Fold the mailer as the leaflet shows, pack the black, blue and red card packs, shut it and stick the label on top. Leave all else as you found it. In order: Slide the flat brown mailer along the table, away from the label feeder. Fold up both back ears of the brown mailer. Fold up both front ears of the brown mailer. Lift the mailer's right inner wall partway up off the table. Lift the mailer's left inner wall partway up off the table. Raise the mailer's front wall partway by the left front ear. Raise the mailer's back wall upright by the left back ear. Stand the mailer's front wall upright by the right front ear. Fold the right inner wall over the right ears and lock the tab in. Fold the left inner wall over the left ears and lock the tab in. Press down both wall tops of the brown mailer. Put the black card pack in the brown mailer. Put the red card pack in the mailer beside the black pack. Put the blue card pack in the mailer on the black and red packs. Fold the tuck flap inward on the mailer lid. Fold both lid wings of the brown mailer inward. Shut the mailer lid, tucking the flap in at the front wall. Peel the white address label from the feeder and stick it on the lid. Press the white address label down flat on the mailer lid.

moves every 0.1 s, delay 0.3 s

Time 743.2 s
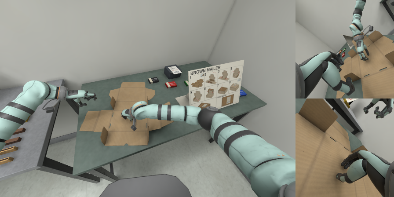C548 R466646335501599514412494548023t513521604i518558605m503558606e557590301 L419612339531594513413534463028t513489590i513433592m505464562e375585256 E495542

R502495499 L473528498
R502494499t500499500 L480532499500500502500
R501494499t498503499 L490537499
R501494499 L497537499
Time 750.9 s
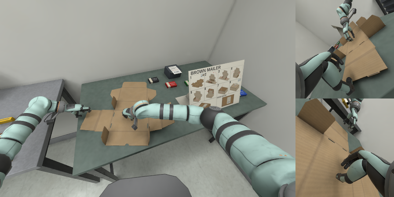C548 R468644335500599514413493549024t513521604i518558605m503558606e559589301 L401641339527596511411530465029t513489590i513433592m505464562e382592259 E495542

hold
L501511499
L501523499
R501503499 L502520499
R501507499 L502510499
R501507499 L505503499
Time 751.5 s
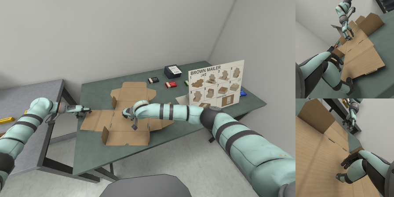C548 R468644335500599514413493549024t513521604i518558605m503558606e559589301 L401645339527596511411530465029t513489590i513433592m505464562e383593260 E495542

R501505499 L508499498
R501504499 L508499499
L507499500
L504496500t501500500
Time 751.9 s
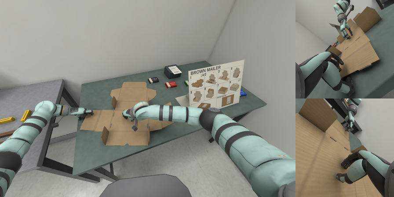C548 R468646335500599514413493549024t513521604i518558605m503558606e559591300 L402649339527596511411529465028t512489590i513433592m505464562e386595261 E495542

Rt502500501 L501493500
Rt502500501 L501491500
L500491500
L497495500
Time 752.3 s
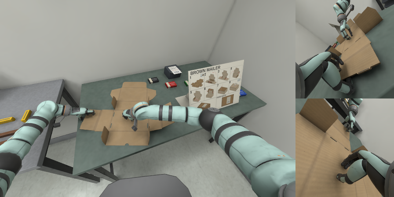C548 R468646335501599514413494549024t512521604i518558605m503558606e558591301 L404649340527596511411529465029t513489590i513433592m505464562e385596261 E495542

L495499500
Rt503499501 L497505499
L501509499
L505506500
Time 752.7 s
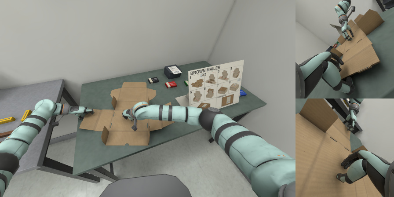C548 R468646335501599514413494549024t512521604i518558605m503558606e558591301 L403646340527596511411529465029t513489590i513433592m505464562e384595261 E495542

R502504500 L509500500
R502504500500501501500 L508495499
L506490499
L506485500500500498500e494495497
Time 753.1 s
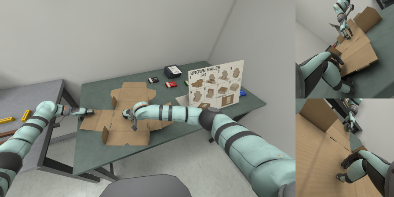C548 R468646335501599514413494549024t512521605i518558605m503558606e558590301 L404649340527596511411529465028t513489590i513433592m505464562e386596261 E495542

Rt503499500 L507482500501500496500
L509479500501500496500
Rt504499500 L510477499501500497500
L513473499
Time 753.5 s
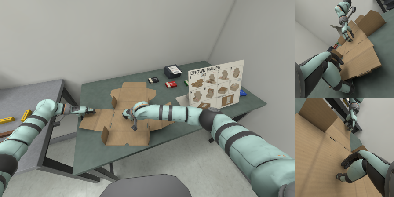C548 R468646335501599513413494550023t512521605i518558605m503558606e558591301 L406645340528595511412530465028t513489590i513433592m505464562e384595260 E495542

Rt504499501 L516470500t499500500
L519469500
L522469499
L524471500
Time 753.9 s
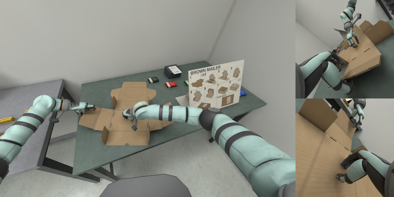C548 R468646335501599513413494550024t512521604i518558605m503558606e558591300 L411635339532594513413534465029t513489590i513433592m505464562e381593257 E495542

L526473500
L530476499
L533478500500500500500
L534482500
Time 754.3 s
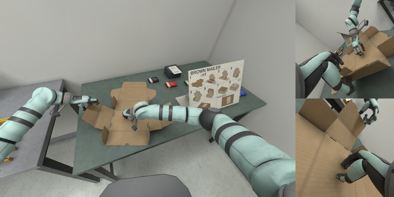C548 R468646335501599514413494550023t512521605i518558605m503558606e558591301 L420622340532594513413534465029t513489591i513433592m505464562e378589257 E495542

L534487500500500501500
L532491500499500501500t501499500
L527494499499500501500
L516496499
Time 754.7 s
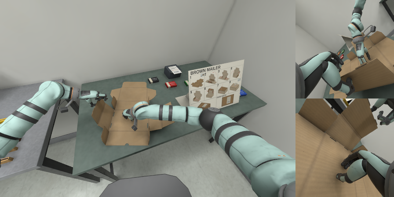C548 R468646335501599514413494550023t512521605i518558605m503558606e558591301 L436613340531594513413534465029t512489591i513433592m505464562e378587259 E495542

Rt504498500 L503498500
L486501500
L471503499501500499500
Rt504498501 L466506499501500498500
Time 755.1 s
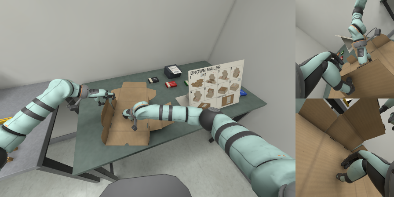C548 R468646335501599513413494550023t513521605i518558605m503558606e558590300 L444611339530595512412532464028t513489591i513433592m505464562e380587263 E495542

Rt504498501 L466509499
L470506500500500499500t500501500
Rt504498501 L475500500
L483493500
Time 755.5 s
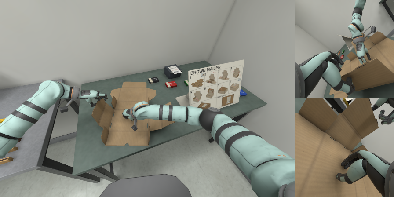C548 R468646335501599514413494550024t513521604i518558605m503558606e558591300 L434613339531594513413534465028t513488591i513433592m505464562e378587259 E495542

L491488499
L497491499
L500496500
hold
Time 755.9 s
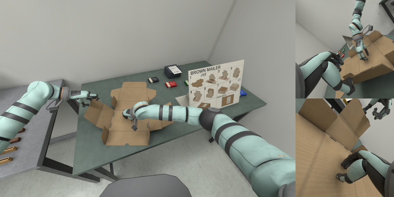C548 R468646335501599514413494550024t513521604i518558605m503558606e558590300 L422613339532594513413535465029t513489591i513433592m505464562e376586257 E495542

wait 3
Rt504497501 Lt500500501i500499501m500500501
Lt501503506i500494507m499499510
Lt503510511i502486512m499492527
Lt499517512i503483511m498468540
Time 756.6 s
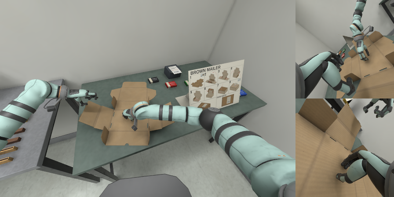C548 R468646335501599514413494550024t513521604i518558605m503558606e558590301 L422611339532594513413535465029t513489591i513433592m505464562e376585257 E495542

Lt500517507i504487506m499450532
Lt499511502m499461518
Lt499505499i502497499m500476502
Lt499503499m500488499
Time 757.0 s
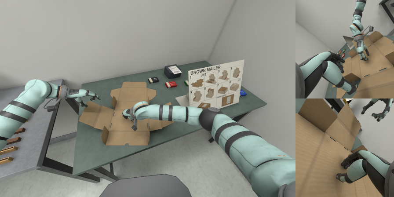C548 R468646335501599514413494550024t513521605i518558605m503558606e558590301 L422611339532594513413535465058t514502604i515415604m504448597e376585257 E495542

hold
hold
hold
hold
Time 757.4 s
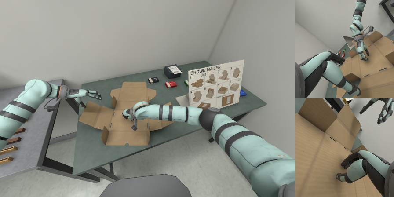C548 R468646335501599514413494550024t513521605i518558605m503558606e558590301 L422611339532594513413535465081t513510603i517413605m503413605e376585257 E495542

hold
L509499483505504505500t500496501i500499500m500502500e492497488
L518499467510507511500t500488501i500505500m500508500
L520500462511508512500t500483501i500510500m500513500
L520502462511508512500t500485501i500511500m500513500
L520508462511508512500t500486500i500510499m500513500
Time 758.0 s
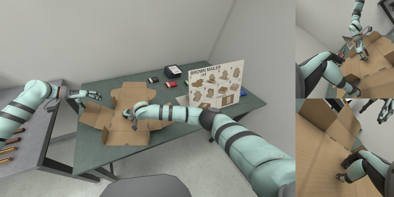C548 R468646335501599513413494550024t513521605i518558605m503558606e558590300 L423611337529594515411533468081t513510603i517414605m503410605e374584254 E495542

L520515462511509511500t500488500i500511500m500512500
L519522462511509511500t500489500i500512500m500512500
L517525464510508511500t500490500i500512500m500512500
L516524468509507510500t500499500i500502500m500501500
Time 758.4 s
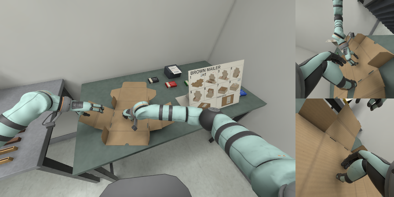C548 R468646336501599514413494550024t513521605i518558605m503558606e558590301 L430613323515595528404521481058t513495604i517424605m503423605e369583243 E495542

L514520474507506508500t501486497i500509498m500504499
L508511485504503505500t500499500i500504500m500504500e504511489
L503503495t500495499i500505499m500503500
Lt501484495i500512497m500507498
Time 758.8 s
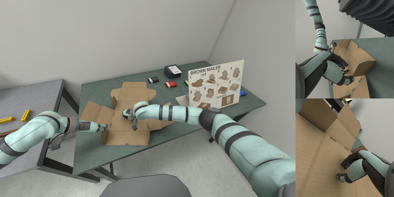C548 R468646336501599514413494550024t513521605i518558605m503558606e558590301 L438624306502590544400504497031t513482604i517438605m503438605e368587232 E495542

Lt500502500i500499500m500499500
L500500501t500494499i500504500m500503500
R501505499 L500507505t499505503i500498502m500502501
L501515509
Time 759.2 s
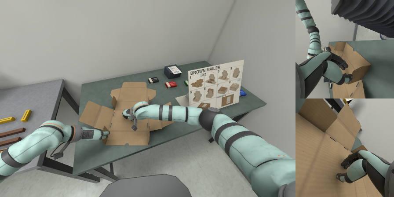C548 R468646336501599514413494550024t513521605i518558605m503558606e558591301 L440627302500588547400500500019t513474603i517445604m503441604e369590229 E495542

R502506499 L501519511t500501502i500502501m500504501
R502507500 L500519510t500497500i500504500m500504500
L500511506t500495500i500505500m500504500
Lt500495500i500505500m500505500
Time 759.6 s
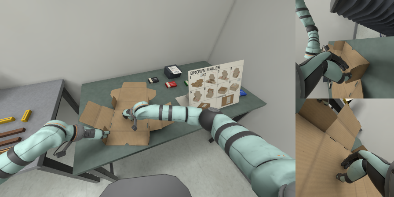C548 R468646336501599514413494550024t512521605i518558605m503558606e558591301 L440631304500588547400500500015t513473604i517447605m503444605e371593231 E495542

Rt504496500 Lt500496500i500505500m500505500
Lt500496500i500505500m500505500
Lt500496500i500505500m500505500
R501506499 Lt499500500m500505500
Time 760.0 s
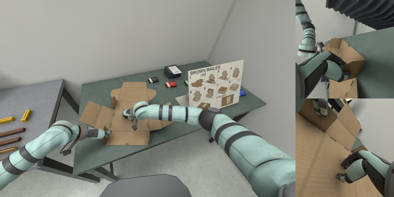C548 R468646336501599513413494550023t513521604i518558605m503558606e558591301 L440637307500588547400500500008t513470604i517451605m503449605e373596232 E495542

Lt500501500i500500499m500505500
Rt505497502 L501499501499500500500t501485494i499510496m500503498
L500497505494500500500t504470485i499518491m500506495
L500494509489500500500t505463477i498523487m501509493
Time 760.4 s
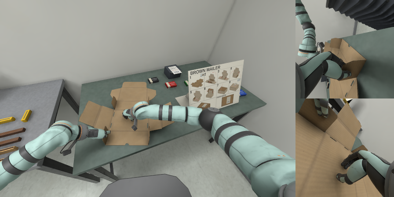C548 R468646336501599513413494550024t513521603i518558605m503558606e558591301 L440636307500588547400500500001t513468605i517455606m503454606e373596232 E495542

L500493512486500500500t505466479m501510494
L500493514485500500500i498524486
L500494513487500500500t504467480
L501495511489500500500m500511494
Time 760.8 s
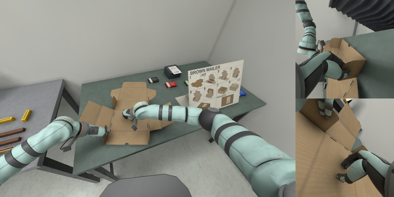C547 R467646336501599514413494550024t512521604i518558605m503558606e558591301 L440636309500592539400500500000t513465604i517456605m503455604e373594237 E495542

Rt506494501 L501496509490500500500
Rt506493502 L501495509490500500500
Rt507492502 L501496509490500500500
L502497510490500500500
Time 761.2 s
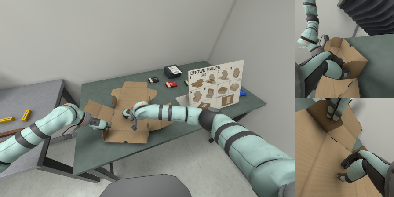C548 R467646336501599514413494550022t512523604i518558605m503558606e558591301 L440634313500598521400500500000t514465604i518457605m504455605e374590249 E495542

Rt507490502 L501497511489500500500
Rt508490502 L501498512490500500500
Rt508489501 L502501514493500500500
Rt508488501 L501503517496500500500
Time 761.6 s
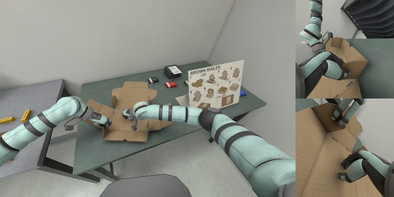C548 R468646336501599514413494550020t511524604i518558605m503558606e558591301 L440634316500600506400500500000t513466604i518457605m502455605e377588257 E495542

L501506518498499501500
Rt508489502 L501509517
Rt508489502 L500513516i497522487m503513492
L500516514
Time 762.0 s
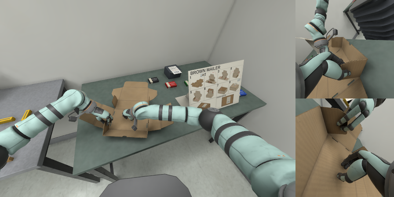C548 R467646336501599514413494550021t512523604i518558605m503558606e558591301 L440634321501600492400501501000t513465604i518457605m501455605e382586265 E495542

L500517512
Rt506492501 L499517509
Rt505492501 L499513504
L500507500
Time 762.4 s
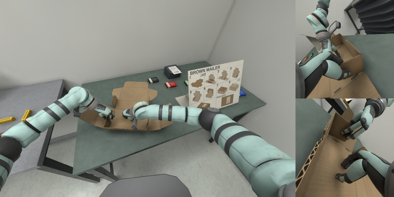C547 R467646336501599514413494550025t514520605i518558605m503558606e558591301 L440638329500600491400500500000t512465604i518457605m502454605e387588271 E495542

Rt504493501
hold
Rt503494501 L499504499t505474486i498517491m501510494
L499496493t501491497i499506498m500504499
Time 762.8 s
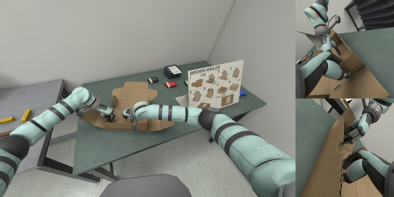C547 R467646336501599513413494550026t515519605i518558605m503558606e557591301 L440641331500600491400500499000t511465604i518457605m503455605e389589272 E495542

L499488487t500501500i500499500m500499500
Rt502495501 L499486483t500501500m500499500
Rt502496501 L500488481t500501500i500499500m500498500
Rt501496501 L501491484t500502500i500498500m500497500
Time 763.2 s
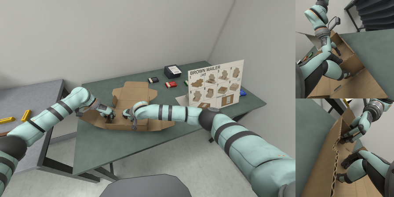C548 R467646336501599513413494550026t515519605i518558605m503558606e557590301 L440640330500600491400500500000t511466604i518457605m503454605e388589271 E495542

Rt501497501 L501491490t501505500i500494500m500494500
L501483508t501512499i500487499m500490499
Rt501497501 L502475526501501500500t501510500i500489500
Rt501498501 L503479536504501500500t501507500m501495500
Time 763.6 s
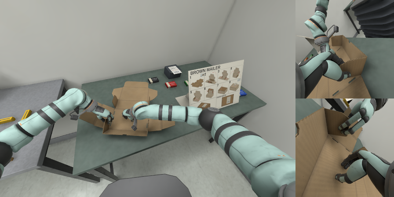C548 R467646336501599513413494550026t514519605i518558605m503558606e558590301 L440634323500600492400500500004t511469604i518454606m503451606e382586266 E495542

L502487541507501500500
L501494543509502499500
Rt501499500 L501499544511502500500
L501502544511501500500
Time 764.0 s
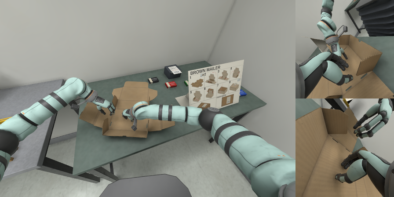C548 R467646335501599513413494550026t514519605i518558605m503558606e558591301 L440626334500600495400500501024t512479604i518443605m503443605e386582273 E495542

Rt500499500 L501501543511501500500
L501501539511501501500
Rt500500501 L501501532509501501500
L500501518506501500500
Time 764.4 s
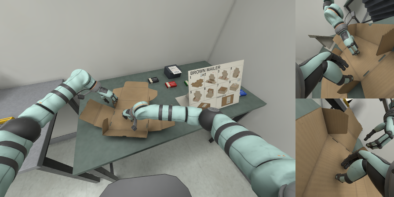C548 R467646335501599513413494550026t514519605i518558605m503558606e558591301 L441625352501600508400501503024t513479604i518443605m504443605e397581283 E495542

hold
Rt499500500
Rt499500500
hold
